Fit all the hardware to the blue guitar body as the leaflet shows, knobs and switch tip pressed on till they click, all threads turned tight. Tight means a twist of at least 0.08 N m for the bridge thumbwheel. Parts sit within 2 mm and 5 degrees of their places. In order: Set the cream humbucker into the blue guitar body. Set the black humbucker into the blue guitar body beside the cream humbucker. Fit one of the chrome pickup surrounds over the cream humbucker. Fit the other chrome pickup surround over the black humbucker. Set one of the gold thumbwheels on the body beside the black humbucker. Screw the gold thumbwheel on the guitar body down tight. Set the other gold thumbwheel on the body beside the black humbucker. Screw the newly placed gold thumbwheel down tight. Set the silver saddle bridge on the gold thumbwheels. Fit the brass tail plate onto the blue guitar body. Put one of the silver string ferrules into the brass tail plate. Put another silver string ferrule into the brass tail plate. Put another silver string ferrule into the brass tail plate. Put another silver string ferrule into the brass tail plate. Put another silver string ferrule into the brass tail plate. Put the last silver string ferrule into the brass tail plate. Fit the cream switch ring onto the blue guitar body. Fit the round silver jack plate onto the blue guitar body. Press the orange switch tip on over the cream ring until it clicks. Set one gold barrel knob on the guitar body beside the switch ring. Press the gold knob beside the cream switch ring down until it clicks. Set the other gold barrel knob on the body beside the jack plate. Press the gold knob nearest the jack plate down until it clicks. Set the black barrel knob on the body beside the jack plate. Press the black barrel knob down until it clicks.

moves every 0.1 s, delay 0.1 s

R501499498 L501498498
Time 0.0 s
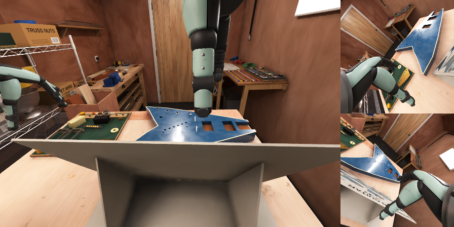C528 R507512287500600500528500596081t513490603i518589604m503590605e570490246 L427533318500600500471500404081t513510603i518411604m503410605e373536265 E517517

R501497498 L501496498
R500493497e499492494 L500492497e500494498
R500488497501500500500e498484489 L500488497501500500500e499488496
R500483496e498479489 L500483496e498482493
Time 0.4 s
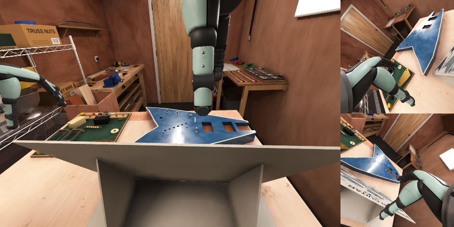C527 R507512288500600500529500596081t513490603i518589604m503590605e570489244 L427532318500600500471500404081t513510603i518411604m503410605e373536265 E517517

R501479496e498477489 L500479496e498476492
R501476497e497475489 L501476497e499472492
R501473498e496474489 L501473498e500469491
R501475499e496475491 L501474499e500469491
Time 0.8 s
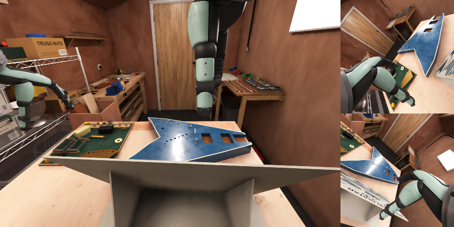C525 R509513293500600500529500596081t513490603i518589604m503590605e570489245 L429533324500600501471501404081t513510603i518411604m503410605e375535268 E517517

R501477500e497477492 L501477499e499471491
R501478499e497478493 L501478499e499473492
R501478499e498478494 L501478499e499474492
R501478499e498478494 L501477499e500473492
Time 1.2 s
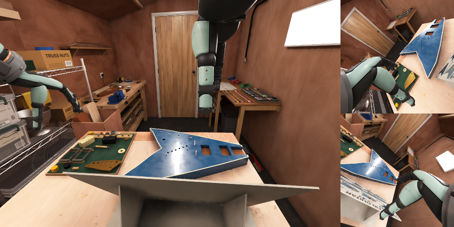C523 R510514298500600500529500596081t513490603i518589604m503590605e571489247 L431534330500600501471501404081t513510603i518411604m503410605e377533270 E517517

R501479499e498479495 L501479499e500474492
R502481499e498480496 L501480498e499476493
R502480499e498480496 L501479499e500475493
R501480499e498480496 L501479499e500475493
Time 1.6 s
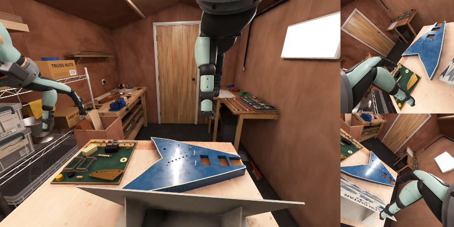C521 R512515303500600500529500596081t513490603i518589604m503590605e571490248 L432535334500600501471501404081t513510603i518411604m503410605e378531271 E517517

R501480498e498480496 L501480499e500476494
R501481498e498480497 L501481499e500476494
R501480499e498480497 L501480499e500475494
R501478500e497479497 L501478499e501473493
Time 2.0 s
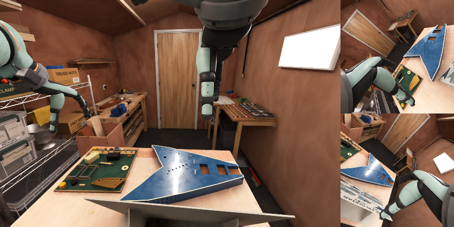C519 R513517306500600500529500596081t513490603i518589604m503590605e571491250 L434537338500600501471501404081t513510603i518411604m503410605e380529271 E517517

R501480499e498479497 L501480499e500475494
R501480498e498479497 L501479498e501475495
R501479499e498479497 L501479498e501475495
R502480499e498480498 L501480499e501475495
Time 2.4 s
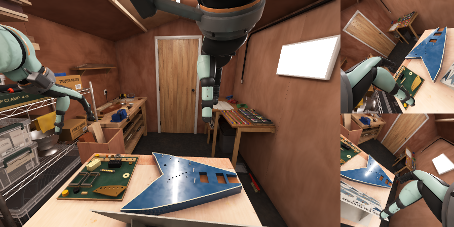C518 R514517309500600500529500596081t513490603i518589604m503590605e571491251 L434538341500600501471500404081t513510603i518411604m503410605e381527271 E517517

R502481499e499480499 L501480499e501476496
R501480499e498479498 L501479499500500500500e501475496
R501479499e498478498 L501479499e501474496
R501481499e499479499 L501480499e500476496
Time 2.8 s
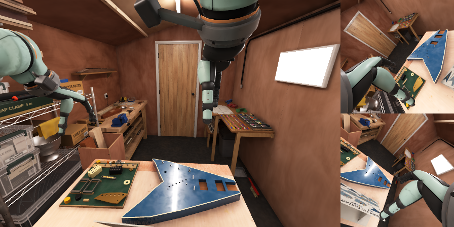C517 R515518312500600500529500596081t513490603i518589604m503590605e572491252 L435539343500600500471500404081t513510603i518411604m503410605e382525271 E517517

R501485499e500480500 L501484499e499479497
R501489498e500484500 L501488499e499484498
R501493498e499491499 L501493499e500490498
hold
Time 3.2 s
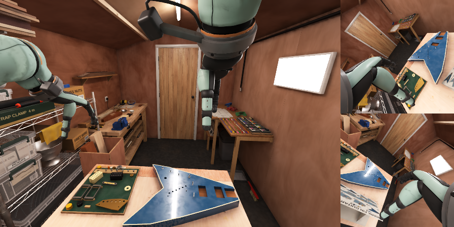C517 R515521313500600500529500596081t513490603i518589604m503590605e572492253 L435541344500600500471500404081t513510603i518411604m503410605e382525271 E517517

hold
hold
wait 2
E507505
E529521
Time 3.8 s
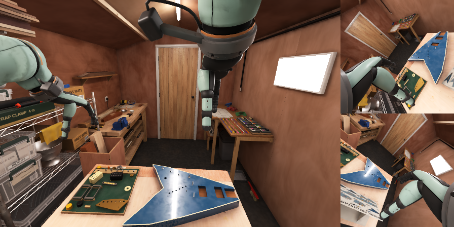C517 R515521313500600500529500596081t513490603i518589604m503590605e572491252 L435541344500600500471500404081t513510603i518411604m503410605e383524271 E517517

E561545
E593568
E614584
R501498498 E619588
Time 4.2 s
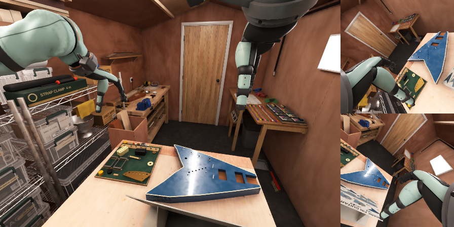C529 R538516305500600500554500584081t513490603i518589604m503590605e576487232 L470536357500600500446500416081t513510603i518411604m503410605e399519301 E533529

E606578
E578557
hold
hold
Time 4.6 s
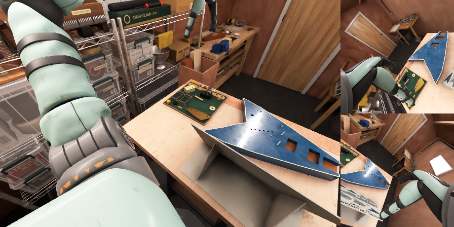C547 R567509284500600500585500553081t513490603i518589604m503590605e571480201 L527529360500600500415500447081t513510603i518411604m503410605e439513338 E558547

hold
hold
hold
hold
hold
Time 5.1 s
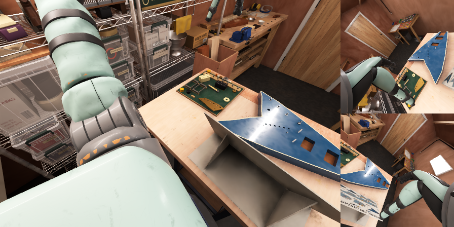C549 R569508281500600500587500550081t513490603i518589604m503590605e569479198 L532529359500600500413500450081t513510603i518411604m503410605e444512341 E560549

B500501497
B500504487
L500498498 B500509472
B501514457
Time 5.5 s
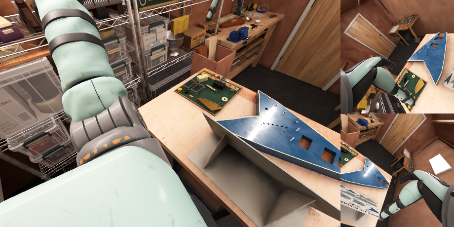C548 R569508281500600500587499550081t513490603i518589604m503590605e569479199 L532528359500600501413501450081t513510603i518411604m503410605e443512342 E560549

B501518446
B501520437
B501522431
B502522430
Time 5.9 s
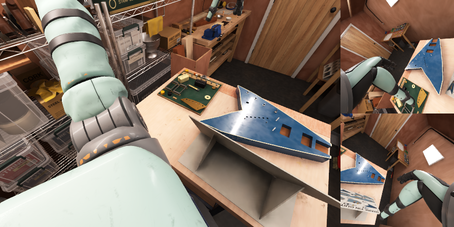C549 R569508281501600500587499550081t513490603i518589604m503590605e570479198 L532529359500600500413500450081t513510603i518411604m503410605e444512341 E560549

R501498497500500501500 B502521433
B501519439
R503499496500500500500 B500517449
B501513461
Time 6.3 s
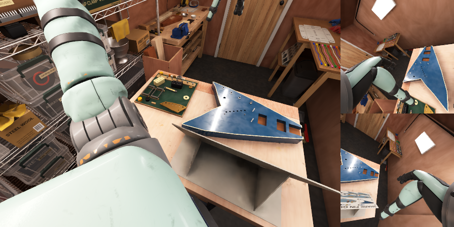C549 R569508281500600500587500550081t513490603i518589604m503590605e570479197 L533529358500600500413500450081t513510603i518411604m503410605e444511340 E560549

B501508476
B500503489
B498503490
B497507478
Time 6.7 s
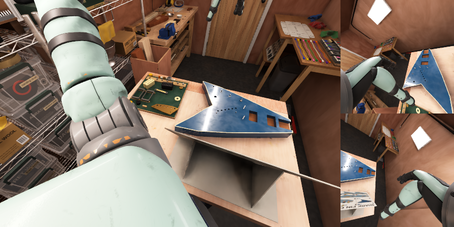C549 R569508281500600500587500550081t513490603i518589604m503590605e569479197 L533529358500600500413500450081t513510603i518411604m503410605e444511340 E560549

B495511462
B493515449
B492519439
B491521433
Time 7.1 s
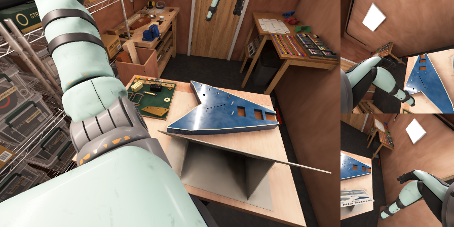C548 R569508281500600500587500550081t513490603i518589604m503590605e569479199 L532528359500600501413500450081t513510603i518411604m503410605e443512342 E560549

B491521431
B492520432
B492519437
B493517446
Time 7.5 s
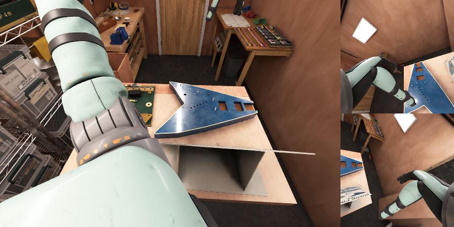C549 R569508281500600500587500550081t513490603i518589604m503590605e570479198 L533529358500600500413500450081t513510603i518411604m503410605e445511340 E560549

R502499497 B495513459
B497508473
B498503488
hold
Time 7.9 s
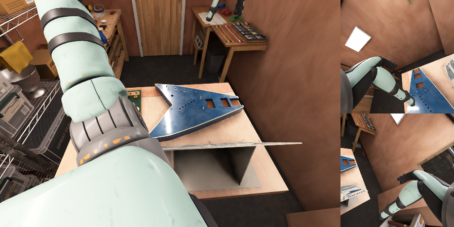C549 R569508281500600500587500550081t513490603i518589604m503590605e570479197 L533529358500600500413500450081t513510603i518411604m503410605e444511340 E560549

hold
hold
hold
hold
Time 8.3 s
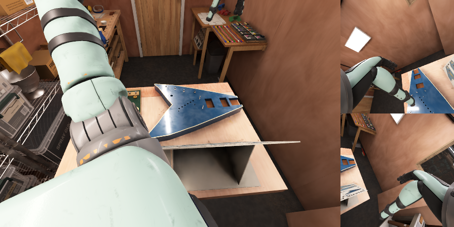C549 R569508281500600500587500550081t513490603i518589604m503590605e569479199 L532528359500600501413500450081t513510603i518411604m503410605e443512341 E560549

hold
L499500502500499500500
L499502508500496499500
L497507518499492497500e500520513
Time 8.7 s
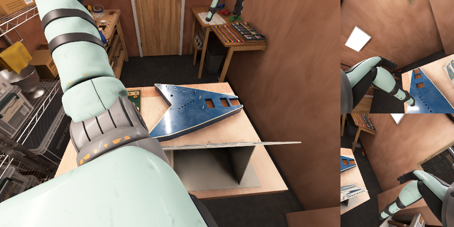C549 R569508281500600500587500550081t513490603i518589604m503590605e570479198 L532529361501600500415501448081t513510603i518411604m503410605e444513341 E560549

L493514531498487496500e499534520
L485521546497481494500
L474530560495473493500e493553518
L460541569494466492500e488560512
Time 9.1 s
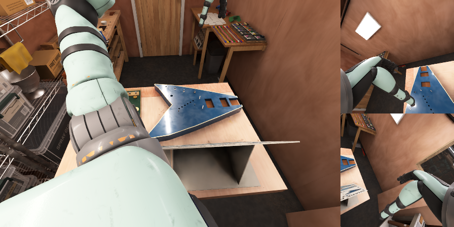C549 R569509281500600500587500550081t513490603i518589604m503590605e569479199 L526539381510599496433504426081t513510603i518411604m503410605e442531350 E560549

L440552573494458493500e482568504
L417563570493450494500e478572494
L393575560492444496500e473573482
L371581541492440500500e469568469
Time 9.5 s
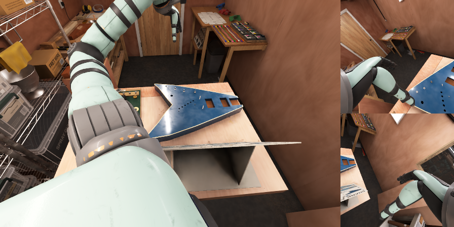C549 R569508281500600500587500550081t513490603i518589604m503590605e569479197 L492567411525597496499496400081t513510603i518411604m503410605e432563347 E560549

L357584517492440505500e468559460
L352578491493441509500e469548454
L358568468493445512500e473539451
L376552453494453513500e479530454
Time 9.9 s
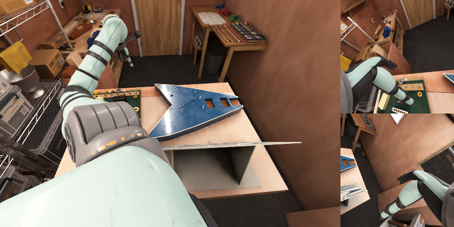C549 R569508281500600500587500550081t513490603i518589604m503590605e570479198 L430601410516599503576489436081t513510603i518411604m503410605e420585328 E560549

L400537448494462513500e484520461
L429524455495472511500e489513471
L460511471497483508500
L485503488
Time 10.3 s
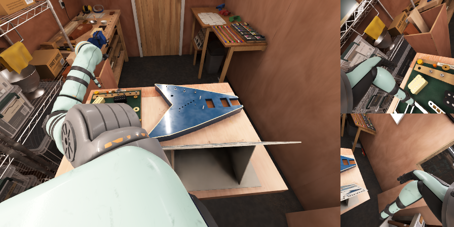C549 R569508281500600500587500550081t513490603i518589604m503590605e570479198 L396613393502600500597498474081t513510603i518411604m503410605e415591315 E560549

L498500498500498502500
L502499500
hold
hold
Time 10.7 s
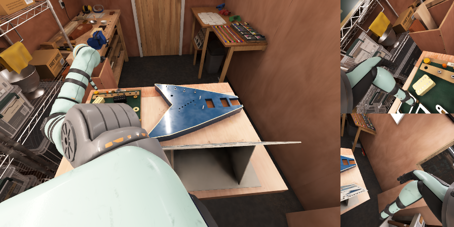C549 R569508281500600500587500550081t513490603i518589604m503590605e570479198 L395614392500600500597500476081t513510603i518411604m503410605e414591314 E560549

hold
Li501500500
Li502500500m501500500
Lm502500500
hold
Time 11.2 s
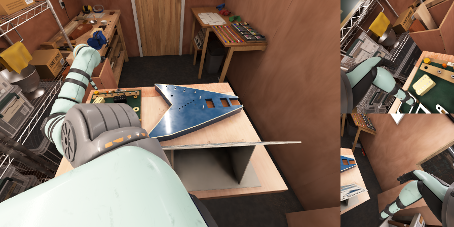C549 R569508281500600500587500550081t513490603i518589604m503590605e570479198 L395614392500600500597500476081t513510603i519411604m504410605e414591314 E560549

hold
hold
hold
L501510498t500498501i500505501m500502500
L501521498t500493501i500510501m500508500
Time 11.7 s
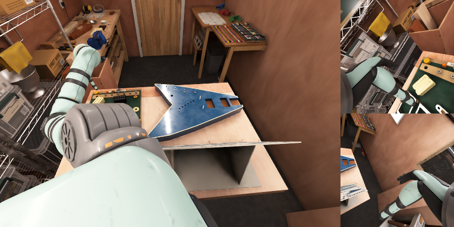C549 R569508281500600500587500550081t513490603i518589604m503590605e570479198 L395616392500600500597500476081t513510603i520412605m505411605e414592314 E560549

L501524499499501500500t500488501i500514501m500512500
L502523499t500488501i500511500m500512500
L502520498i500504500m500506500
L501516498t500494499i500503500m500505500
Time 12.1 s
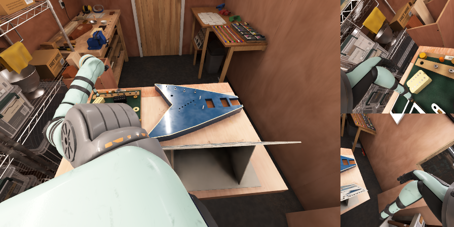C549 R569508281500600500587500550081t513490603i518589604m503590605e570479198 L396626391500600499597500475060t513497606i520426605m505423605e415595312 E560549

L501511499t500497498m500504500
L501506499t500496501i500507500m500507500
L501502499t500501500i500501500m500502500
Lt500491500i500503500m500504500
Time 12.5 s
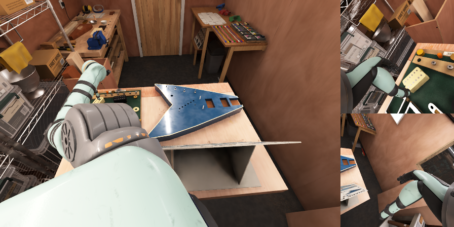C549 R569508281500600500587500550081t513490603i518589604m503590605e570479198 L396630391500600499597500475052t513494606i520430606m505429605e416596311 E560549

Lt501477496i500508499m500509498
Lt500502499i500498500m500498500
Lt500507500i500496500m500497501
Lt499514501i500493500m500494501
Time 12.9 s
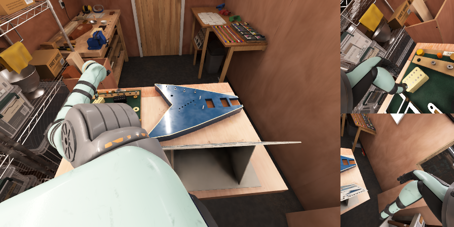C549 R569508281500600500587500550081t513490603i518589604m503590605e570479198 L396630392500600499597500475045t513488605i520430606m505430605e416596311 E560549

L501497498
hold
L501497499m500499500
hold
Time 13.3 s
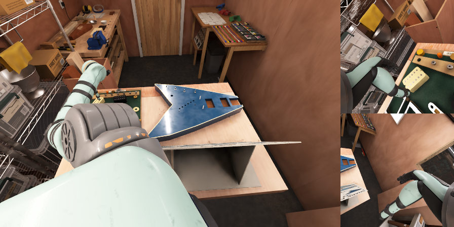C549 R569508281500600500587500550081t513490603i518589604m503590605e570479198 L396630391500600499597500475054t512494605i520427605m505428605e416596311 E560549

L501498499
hold
L501501501
L502507505
L502513508501499500500
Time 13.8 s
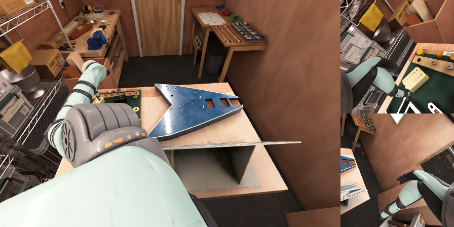C549 R569508281500600500587500550081t513490603i518589604m503590605e570479198 L396631392500600499597500475055t512494605i520427605m505427605e416596312 E560549

L502514508
L502513505
L502512502e501499502
R501499498 L501510499
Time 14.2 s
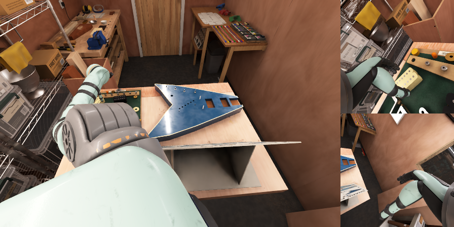C549 R569508281500600500587500550081t513490603i518589604m503590605e570479198 L396638395500600500597500476055t512494605i520427605m505427605e418596314 E560549

L500506498
L501504499
hold
hold
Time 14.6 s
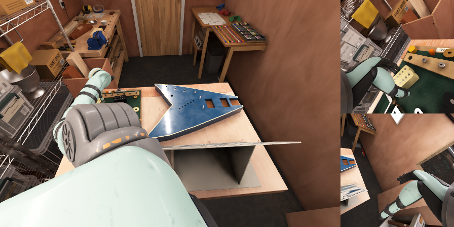C549 R569508281500600500587500550081t513490603i518589604m503590605e570479198 L397641395500600500597500476055t512494605i520427605m505427605e418597314 E560549

hold
L500498499t500498500i500505500m500505500
Lt500497500
Li500505500m500505500
Lt500498500i500505500m500505500
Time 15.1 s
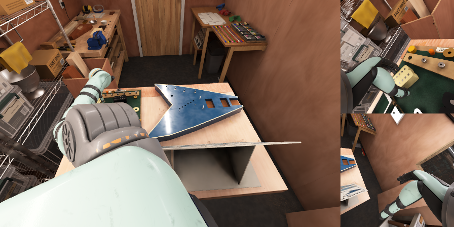C549 R569508281500600500587500550081t513490603i518589604m503590605e570479198 L396641395500600500597500476048t512492605i520432605m505432606e418596314 E560549

Lt500497500i500505500m500505500
Li500505500m500505500
Lt500497500i500505500m500506500
L501498499t500497500i500505500m500506500
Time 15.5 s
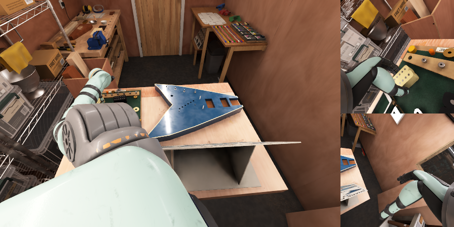C549 R569508281500600500587500550081t513490603i518589604m503590605e570479198 L396641395500600500597500476040t513490605i520437605m505438606e418596314 E560549

Lt500496500i500505500m500501500
Lt500496499i500505500
Lt500497499i500501500m500503499
Lt501489498i500504499m500507498
